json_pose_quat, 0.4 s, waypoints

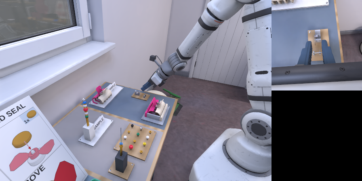R 575 29 65, 57 30 -76, 46 -89 -1, 20. Base. Camera 44 574 517, 63 -57 -53, -66 -75 3
{"arm": {"position": [0.575, 0.029, 0.065], "rotation": [0.087, -0.913, -0.217, -0.334], "gripper": 0.020}, "base": [0.000, 0.000, 0.000]}

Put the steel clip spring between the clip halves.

{"arm": {"position": [0.558, 0.020, 0.054], "rotation": [0.099, -0.872, -0.203, -0.434]}}
